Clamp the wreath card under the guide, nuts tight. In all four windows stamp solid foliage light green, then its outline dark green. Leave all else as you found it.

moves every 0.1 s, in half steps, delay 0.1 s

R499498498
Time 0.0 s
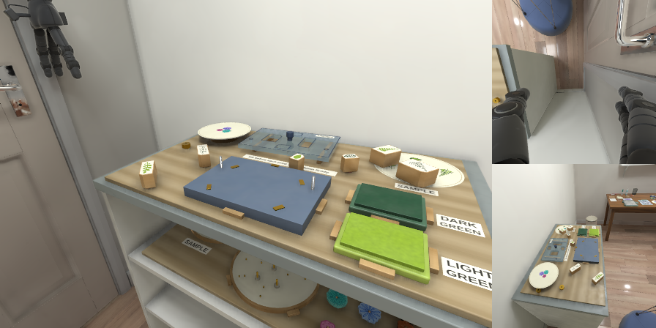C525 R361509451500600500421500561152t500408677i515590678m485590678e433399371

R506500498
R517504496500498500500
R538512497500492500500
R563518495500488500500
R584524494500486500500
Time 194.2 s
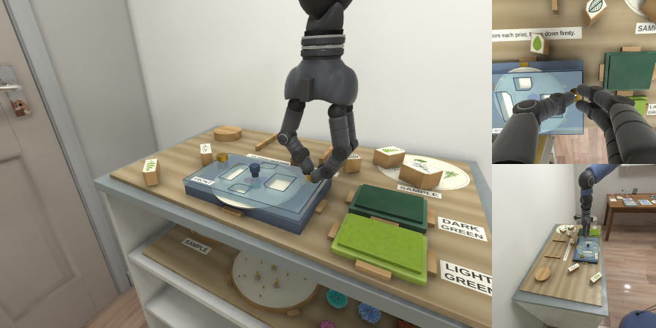C525 R525548352500600501572500431001t500490672i515514676m485514677e530412256

R498518497500602500500e501524497
R498518497500604500500
R498518494498604501500
R497496499500500500500e500500500
Re499492503
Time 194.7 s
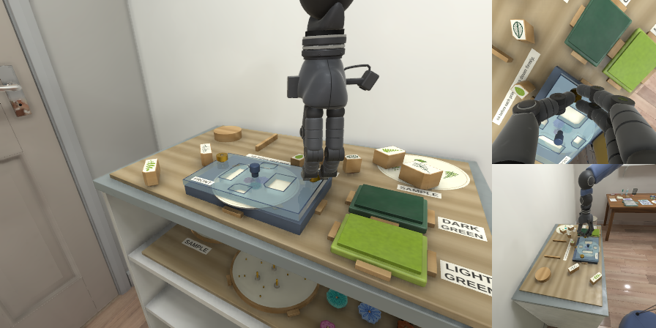C525 R526548352500600501489501401001t500490672i515513676m485514677e530416254

Rt500508498i500493498
Rm500492497
hold
Rt500506497i500492497
R497496499
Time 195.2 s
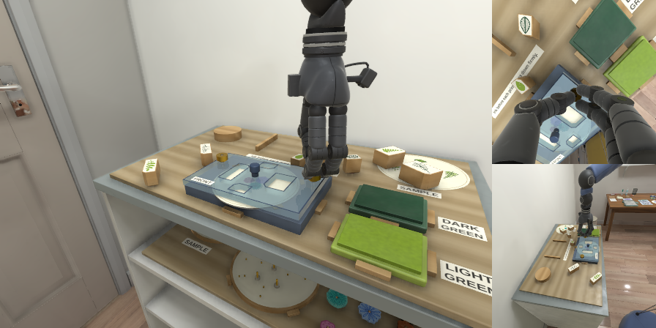C525 R526547352500600501508501400000t500491673i515513677m485514677e530414254

Rt500504498i500494497m500493497
hold
hold
Rm500494498
R497496499
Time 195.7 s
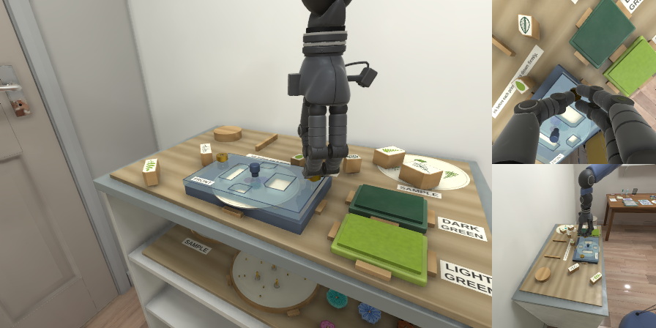C525 R526547352500600501508501400000t500490674i515512676m485513676e530414254

hold
hold
hold
Ri500495499m500495498
Rt500498500i500501500m500500499
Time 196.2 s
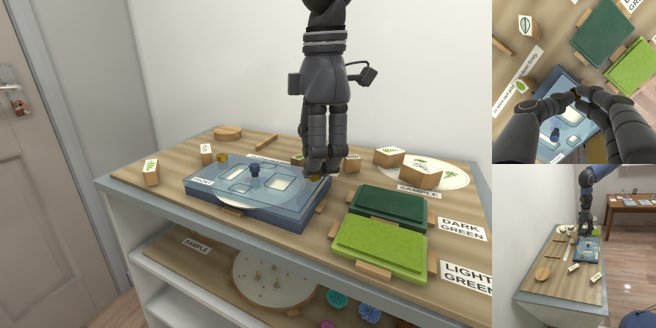C525 R526547352500600501508501400000t500490674i515512676m485512677e530414254

Rt500489502i500509501m500508501
Rt500483503i500513502m500513502
Rt500483503m500512502
Rt500491502
hold
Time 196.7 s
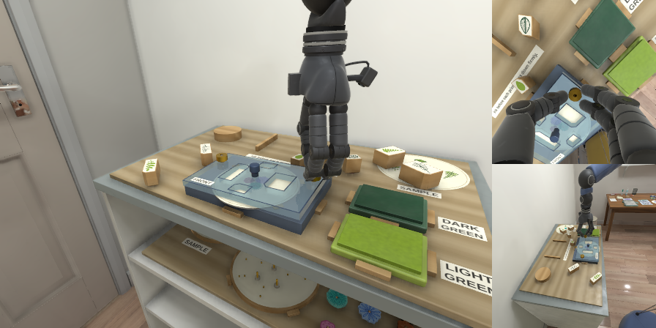C525 R526547352500600501508501400025t500475676i515523678m485523678e530414254

hold
Rt500501500
hold
R497500499
R497510499
R496518500
R496518500
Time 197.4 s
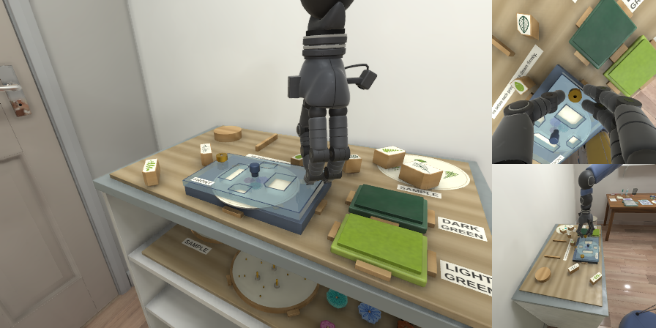C525 R526549352500600501508501400030t500473677i515525678m485525678e530415254

R497514499
hold
hold
hold
hold
Rm500500501
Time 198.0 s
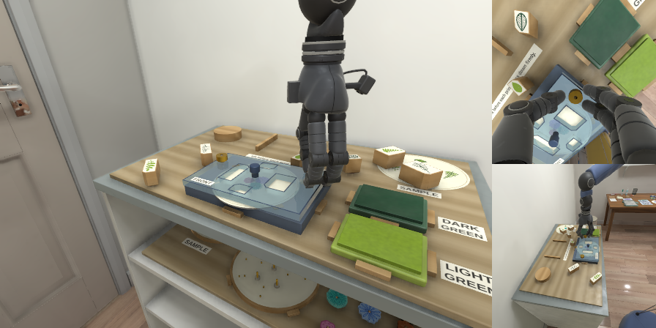C525 R526550352500600501508501400030t500473677i515525678m485526677e530416255

hold
Rt500499500
hold
Rt500506500i500495500m500495501
Rt500511500m500490501
Ri500494500m500489501
Rt500505500i500494500m500496501
Rt500500499i500498500
R498510497500504500500t500508497i500494497m500495498
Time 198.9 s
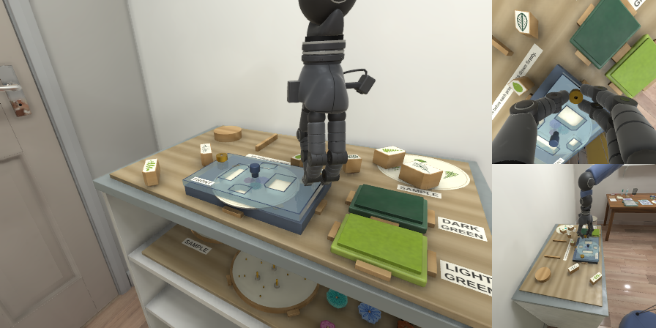C525 R526550352500600501508501400016t500481677i515520679m485518678e530416255

R499510498500510500500t500518492i500486494m500487495
R497508499500526500500t500527488i500480492m500481493
R498508497500546500500t500526488i500479491m500481493
R498508497500568500500
R496508498500584500500t500524489e501518494
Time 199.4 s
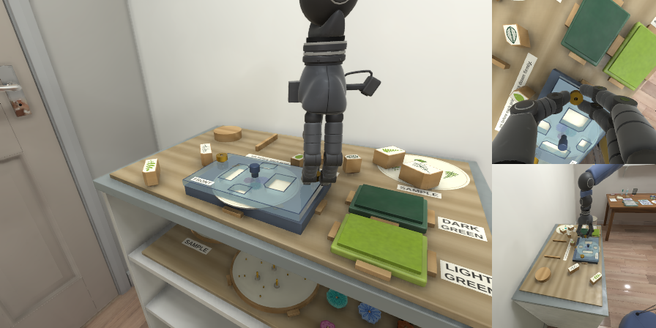C525 R527550352501600501478501402012t500483675i515518678m485518677e530418254

R493508497501596502500i500481492m500481493e500516496
R492508498502602503500e502520492
R492508498502606503500t500523489i500487493e501524490
R494508499501606502500i500492496e500526493
R494508499501604502500i500490495m500479493e500526493
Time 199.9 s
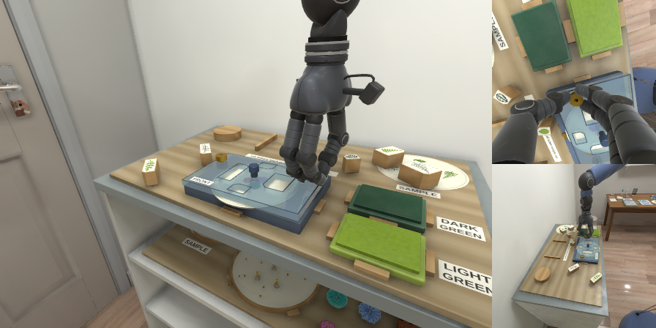C525 R527550351501600501415501447009t500483675i515510675m485521677e530420252

R494508499501604502500e501522497
R496508500500604500500e500522500
R497508502500604500500e500522500
R498498501500500500500e500500500
Re500498500
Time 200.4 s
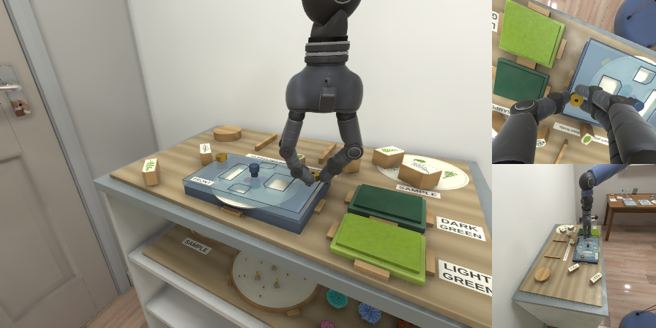C525 R526550350500600501405500530009t500484675i515511675m485521677e530424250

Rt500523489i500489495m500478493
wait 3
Rt500522490m500479493
Rt500511496i500495498m500489497
Rt500499500i500501500m500500501
Rt500499500i500502500m500502500
Rt500498499i500503500m500503500
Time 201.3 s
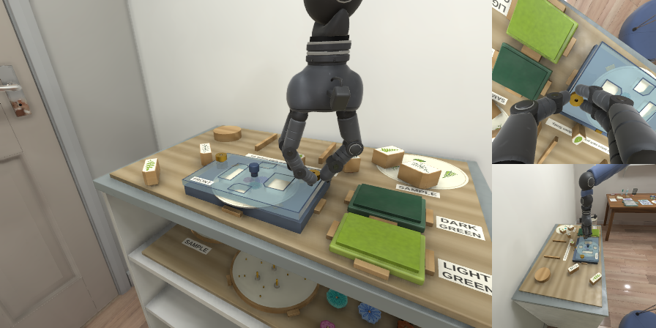C525 R527550351500600502400500508012t500482676i515512676m485521678e530423249

Rt500497499i500504500m500504500
Rt500493500i500511501m500507500
Rt500492501i500514502m500508501
Rm500509501
R496498498i500509502m500508502
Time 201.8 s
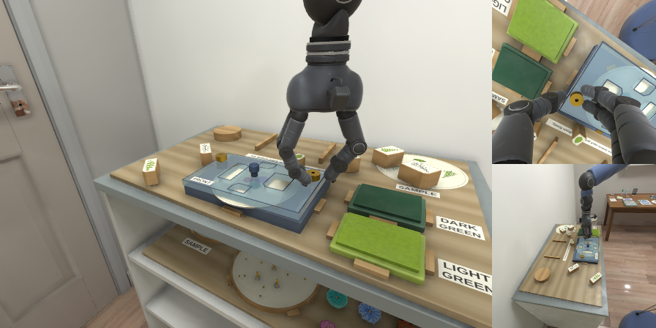C525 R527550351500600501400500508028t500474676i515522676m485527677e530423250

Ri500507502
R496498500i500506502
R496496505i500505502
R497496507500494500500
R498496504500484500500m500499500
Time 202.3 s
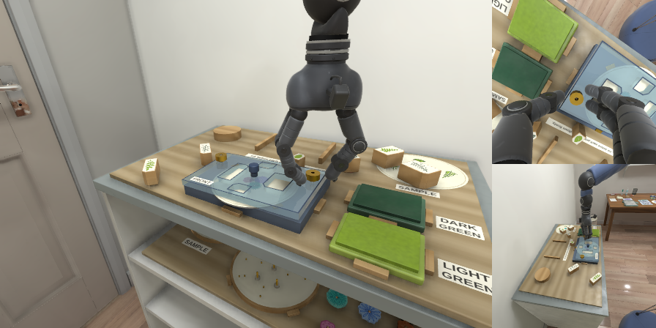C525 R527550351500600501400500507036t500472676i515529678m485533679e530423250

R497496502501464497500i500501501m500494500
R497498502501440497500m500493499
R496498500500418500500i500498500e502492506
R497498499500408500500
R498498501501402497500i500497499m500499500e500488507
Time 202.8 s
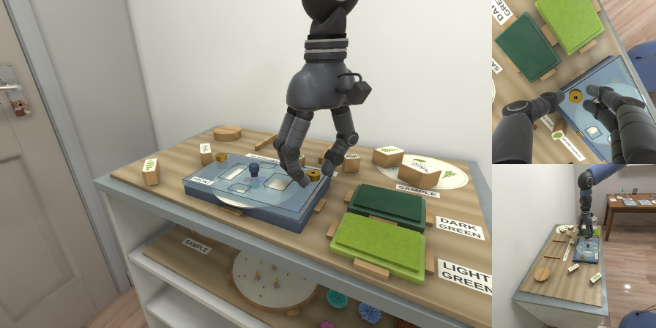C525 R526549352500600501409500459034t500472676i515530679m485527678e530422252

R497498502501398497500i500497499
R495498503502398499500e500488507
R494498502500396500500i500498500
R494498499500396500500i500498500e500484504
R494496499502398499500i500499500
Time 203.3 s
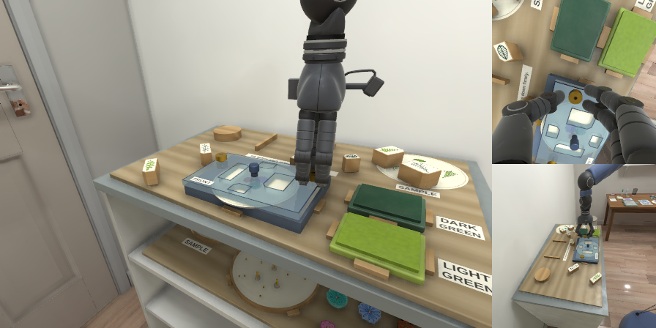C525 R526550352500600500478500403031t500472676i515527678m485526678e530418254

R494496499502398499500
R496496498501398497500e499484513
R496496498499396498500
R494496499500396500500
R495498496500396500500e499488506
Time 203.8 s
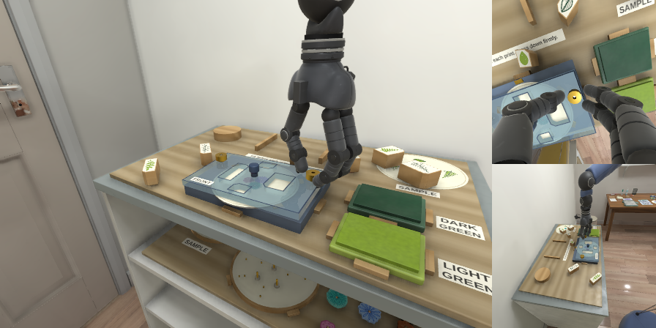C525 R525550352500600501565500424031t500472676i515526678m485526678e530413256

R496496498502400499500e499496498
R496496498502406499500e500512493
R498498497500426500500
R499496498500460500500
hold
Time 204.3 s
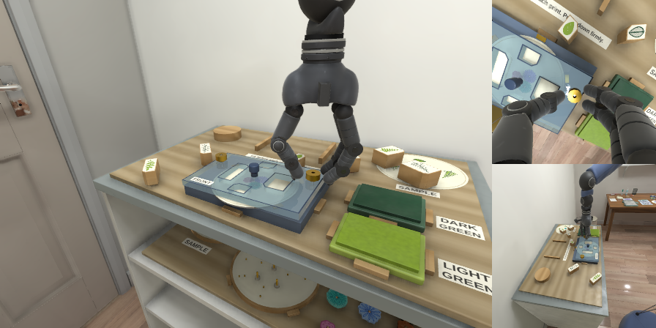C525 R525550351500600501600500492031t500472676i515526678m485526678e530412255

R496498500
hold
hold
Rt500502500i500498500m500498500
R496498500t500510500i500489500m500489500
R494498502t500504499i500496499m500496499
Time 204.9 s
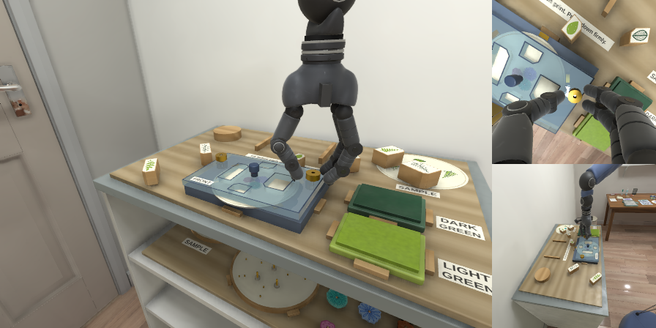C525 R525550351500600501600500494029t500473676i515525678m485525678e530412255

Rt500515495i500488496m500488496
Rt500524489i500480492m500481492
Rt500525489i500479492m500480492
R497496499500504500500t500519492i500484495m500485495
R496496500500520500500t500522490i500482494m500483494
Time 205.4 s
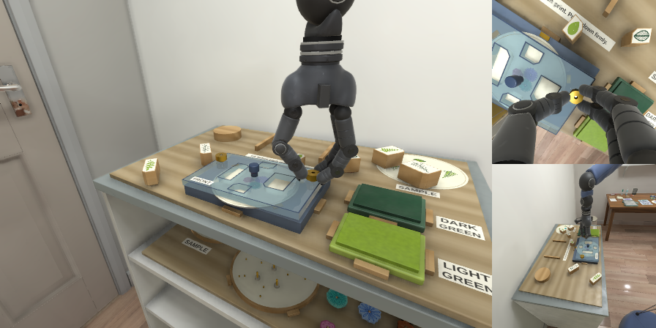C525 R525550352500600501600500494012t500482675i515517676m485517676e530412255

R496496500500538500500t500524488i500480492m500481492
R497496502500558500500m500480492
R498496501500574500500
R498496501500588500500t500520491i500483493m500483493
R498498501500596500500t500517493i500486495m500486495e501516494
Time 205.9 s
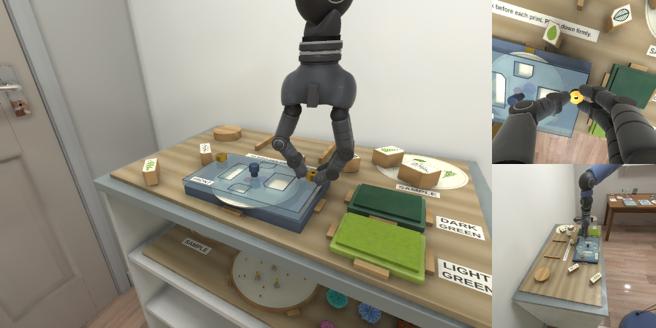C525 R525550352501600501586500449011t500483675i515517677m485516677e530416254

R498498501501600502500
R498496501501600502500t500520491i500484494m500484494
R498498501498600501500t500524488i500480492m500481492e502518499
R498498501498600501500
R498498501500598500500t500525488m500481492e501516497
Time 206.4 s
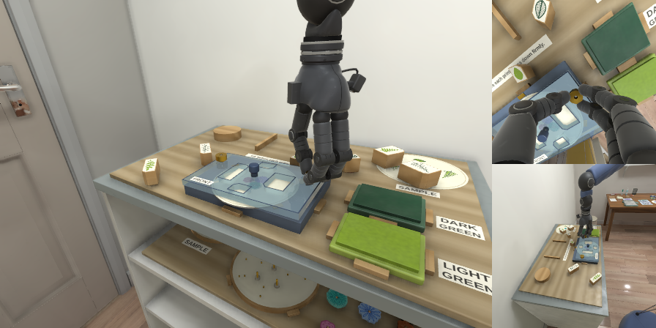C525 R525550352500600501522501403012t500482675i515517677m485516677e530419253

R499498498500600500500t500524488
R499498498500600500500e501516494
R499498498500600500500
R499498498500600500500e501516494
R499498498500600500500
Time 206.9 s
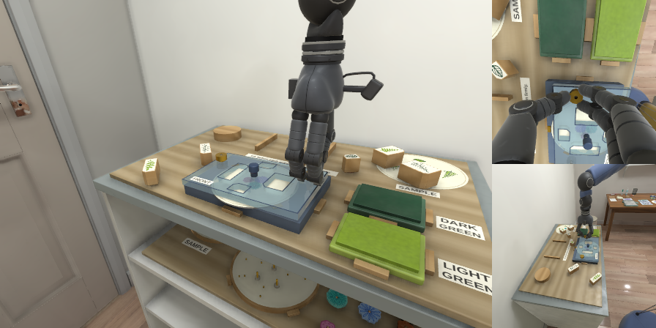C525 R526550352500600500438501422011t500482675i515517677m485516677e530423252

R499498498502598499500
R499498498502600499500e499516491
R496498498501600502500
R496498498501600502500t500522490i500483493m500483493e500512496
R496498498500600500500t500517493i500487495m500487495
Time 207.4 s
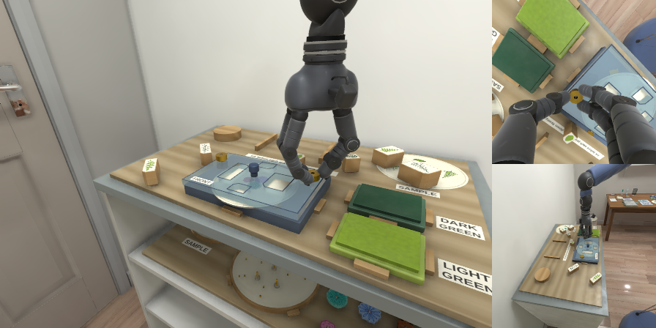C525 R526550352500600501400500500011t500482675i515517677m485516677e530426250

R496498498500600500500t500521490i500484493m500484493
R494498499500600500500t500523488i500482492m500482492e499514491
R494498499500598500500t500524488
R494498499500598500500
R494498499500600500500i500481492m500481492e499512498
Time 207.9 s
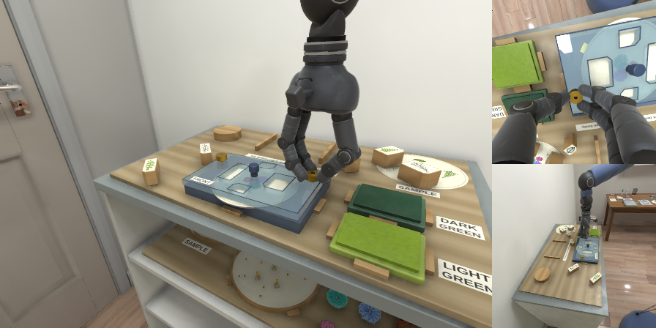C525 R526550351500600501437499578011t500482675i515516677m485516677e530429249

R493498500500600500500t500524488
R493498500500600500500i500482492m500482492
R493498500500600500500t500518492i500486495m500486495e500510496
R493498500500600500500t500520491i500484494m500485494
R494498502501600502500t500524488i500481492m500481492
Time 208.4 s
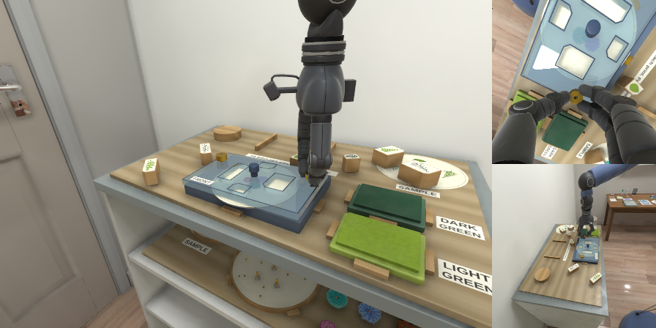C525 R525550351501600501522499598011t500482675i515517677m485516677e529432248

R494498502501600502500
R494498502500598500500e499510498
R494498502500590500500
R495498503500574500500
R496498500500544500500
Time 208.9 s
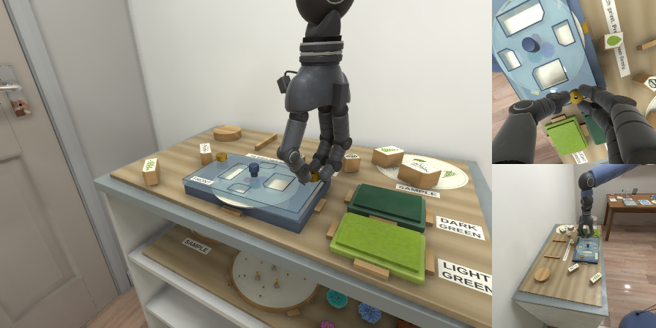C525 R525550351501600501589499546011t500483675i515517677m485516677e529435247

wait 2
Rt500521490i500483493m500483493
Rt500510496i500492497m500492497
Rt500499500i500501500m500501500
Rt500498500i500502500m500502500
Rt500497500i500502500m500502500
Rt500497500i500503500m500503500
Rt500493500i500507500m500507500
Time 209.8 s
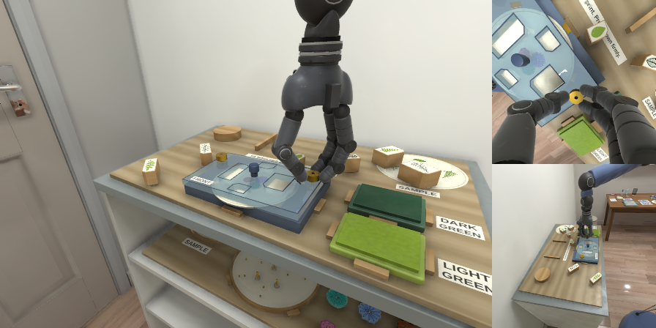C525 R525550351501600501596499528016t500480675i515519677m485519677e529436247

Rt500494501i500508501m500508501
Rt500494502i500508501
Rt500495502i500507501m500502501
Ri500506501
R497498499t500496501
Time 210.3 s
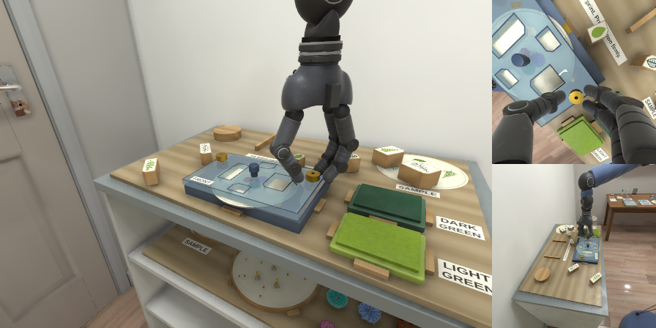C525 R524550351501600501596499528031t500474676i515527678m485527678e529436247

R497496499500498500500t500496501i500502501
R497496499500492500500t500496501i500501501
R497496499500482500500t500500501i500501500m500499500
R497496499500460500500t500505499i500497499m500497499
R499496498500436500500t500509497i500494498m500495498e501490502
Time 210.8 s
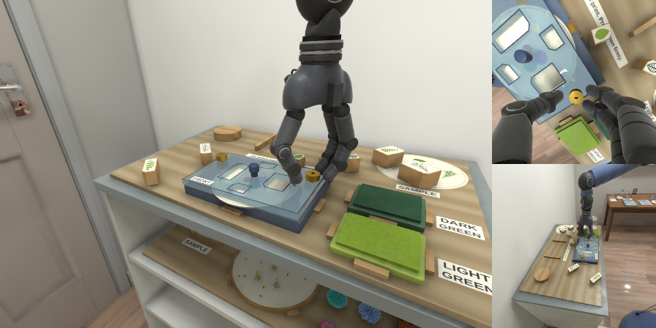C525 R525550351500600501593500537035t500470677i515530678m485526678e529435247

R499498498500418500500t500501499i500497500m500501500
R499496498502408499500
R499496498502404499500e501492497
R502496499499404498500t500498501
R500496500499402498500
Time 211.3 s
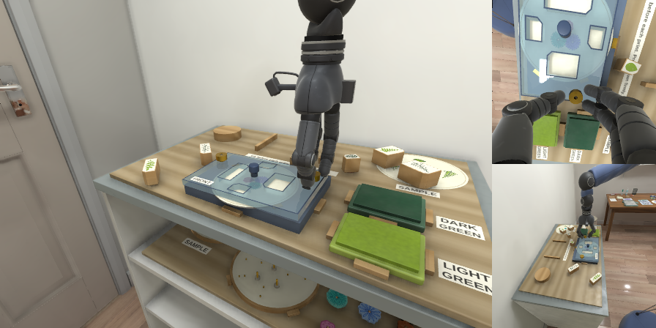C525 R525550351500600501540499592031t500473676i515527678m485526678e529433247

R500496500500402500500e500492504
R500498500500404500500
R500498500501404497500
R498498501501402497500e501490502
R498496501500402500500
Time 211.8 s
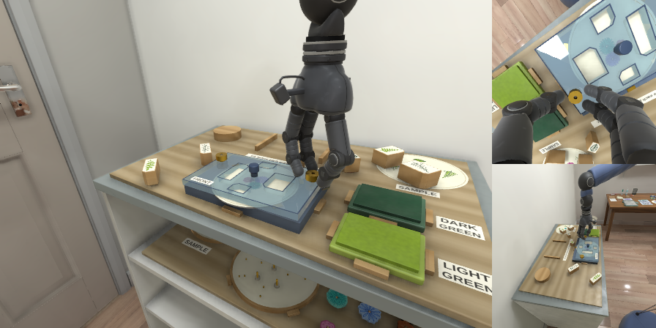C525 R526550351501600501455499589032t500472677i515527678m485526678e529431248

R499494503500402500500
R499496503500402500500e501486509
R498496504499400498500
R497496502501398497500
R497496502502398499500
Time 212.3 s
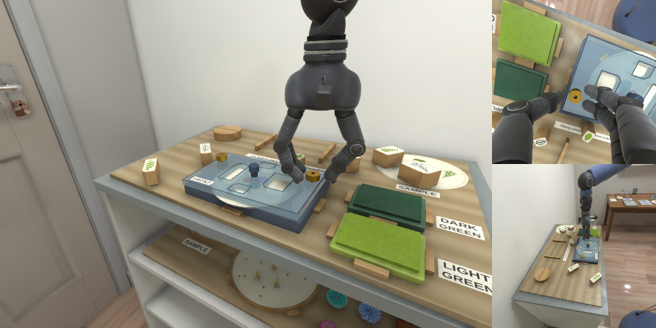C525 R526550352500600501401500511032t500472677i515527678m485526678e530426250

R498498501500400500500e501492509
R497498502499398498500
R495496503499398498500e504486510
R494496502500398500500
R496496500500398500500
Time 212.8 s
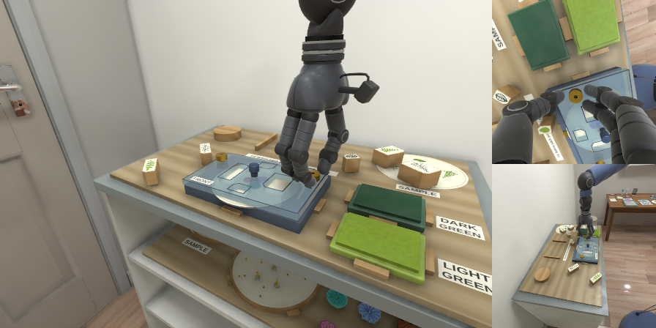C525 R526550352500600501424501435032t500472677i515527678m485526678e530424252

R496496500502398499500e501486502
R494498499502398499500
R494496499500398500500
R494498499499398498500e500492507
R496496500501398497500
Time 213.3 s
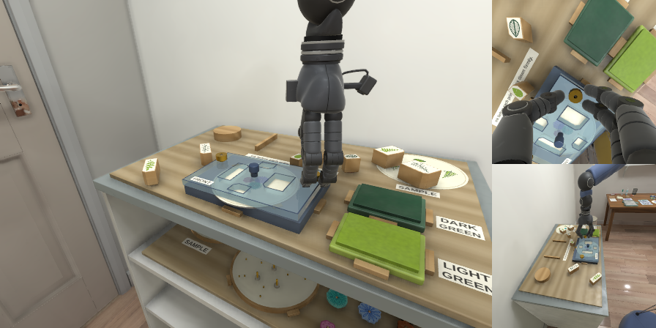C525 R525550352500600501516501401032t500472677i515527678m485526678e530419253

R494496499500400500500e500484504
R495496496500398500500
R494496499500398500500
R495500496500398500500e500486507
R496496498500402500500
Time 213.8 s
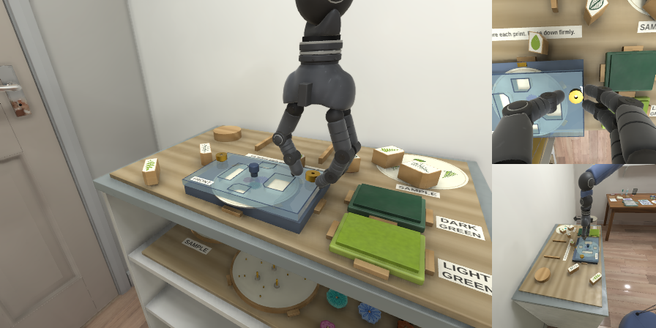C525 R524550352500600501583500445032t500472677i515527678m485526678e530416254

R498496497502410499500
R496496498502436499500
R498496497500470500500
hold
hold
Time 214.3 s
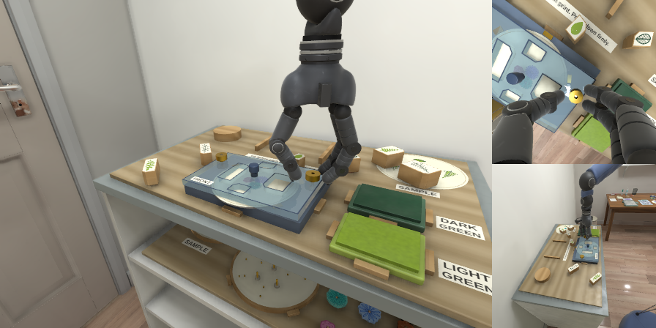C525 R524550351500600501600500498032t500472677i515527678m485526678e530413255

R497498499
hold
R497498499
hold
Rt500501500i500499500
Rt500509500i500491500m500491500
Rt500503499i500498499m500498499
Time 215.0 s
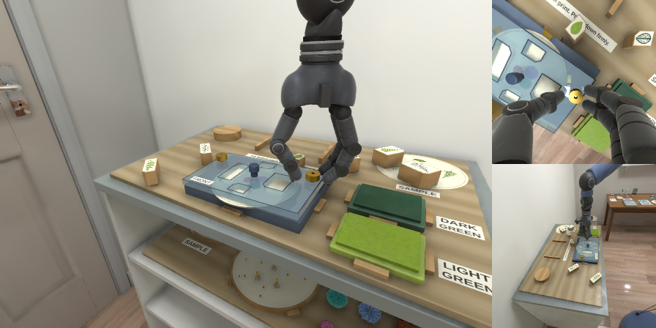C525 R525550351500600501600500498032t500472677i515527678m485526678e530413255

Rt500513495i500490497m500490497
Rt500524489i500482493m500482493
Rt500529486i500476491m500477491
R497496499499502498500t500526488i500479492m500481493
R497496499500516500500
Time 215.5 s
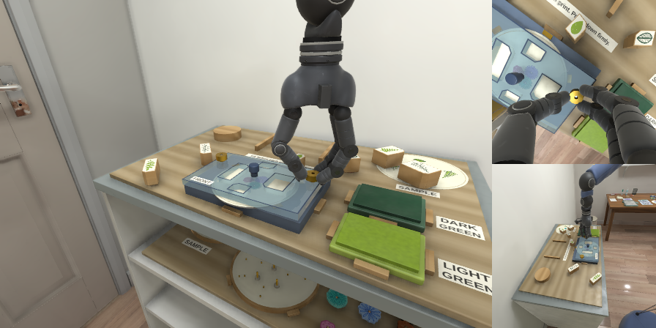C525 R524550351500600501600500497012t500482674i515518676m485516675e530413255

R497496499500532500500
R498496501500554500500
R498496501500572500500e500510500
R498496501500586500500
R498496501500594500500
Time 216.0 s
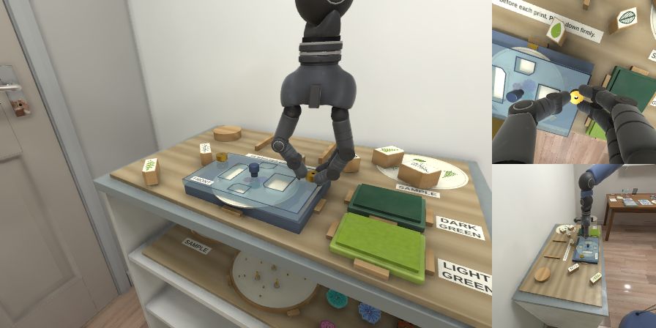C525 R524550352500600501592500462010t500483674i515517676m485516676e530415255

R499498503500600500500
R498498501500600500500e501516497
R498498501500602500500
R498498501500600500500
R498498501500600500500e501518494
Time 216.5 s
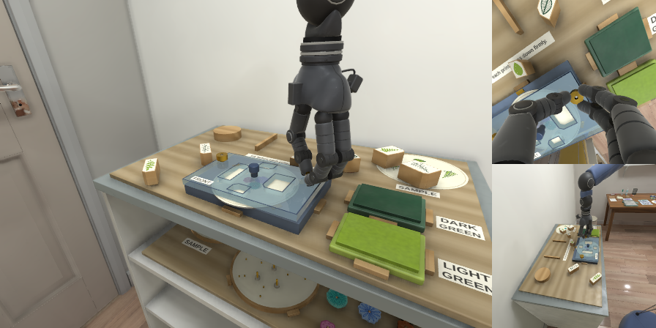C525 R525550352500600501529500404010t500484674i515516676m485517676e530419254

R498498501500600500500
R498498501500602500500m500480491
R498498501502602499500e501516494
R497498499502600499500
R497498499500600500500
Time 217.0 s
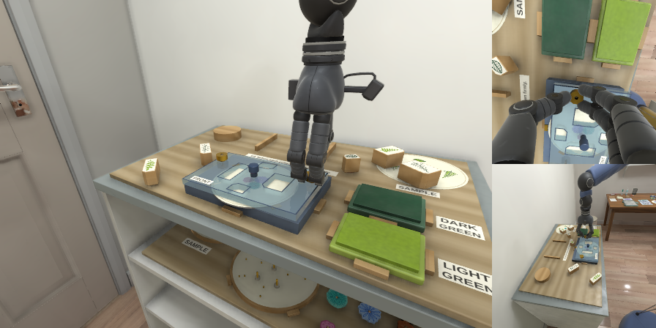C525 R526550352500600501443501418010t500484674i515516676m485517676e530423252

R497498499500600500500
R497498499500602500500e500514496
R497498499500602500500
R496498500501600502500
R496498500501600502500e500516496
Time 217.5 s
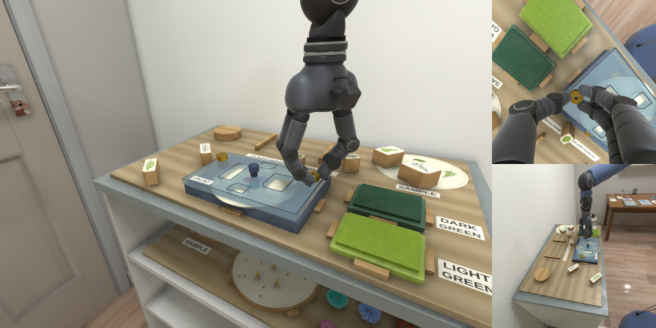C525 R526550351500600501400500503010t500484674i515516676m485517676e530427250

R496498500500600500500
R494498502500600500500
R493498500500602500500e500510496
R494498502500602500500
R494498502500602500500
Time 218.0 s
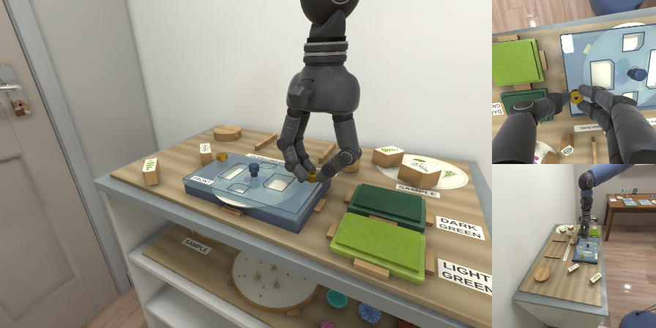C525 R526550351500600501434499575010t500484674i515516676m485517676e530429248

R494498502500600500500
R494498502500600500500e499512498
R496498500500600500500
R495498503500602500500
R497498502500602500500e499514498
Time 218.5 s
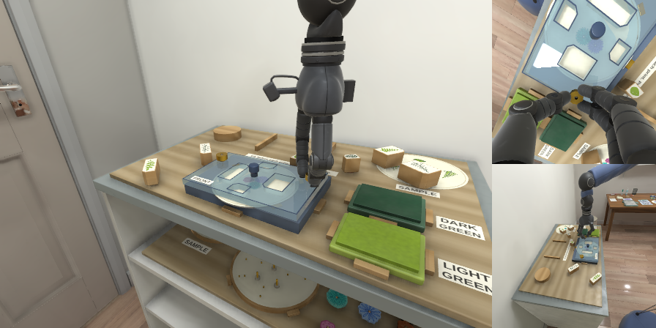C525 R525550350500600501517499598010t500483674i515516676m485517676e529432248

R497498502501602502500
R497498502500600500500
R497498502500594500500e499510498
R497498502500582500500
R498498501500552500500i500484493
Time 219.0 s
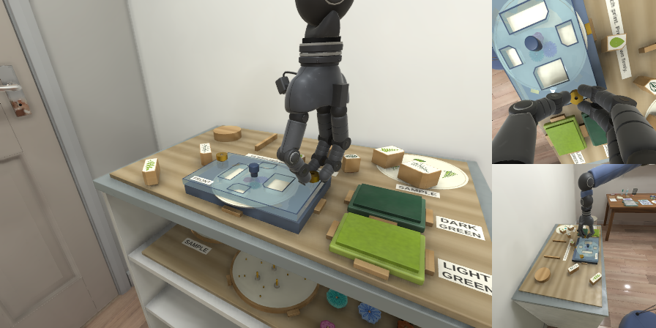C525 R524550351500600501587500549010t500483674i515515676m485517676e529435247

hold
R497498499
hold
Rt500518492i500487495m500485494
Rt500506498i500496499m500495499
Rt500499500i500501500m500501500
Rt500498500i500502500m500502500
Rt500497500i500503500m500503500
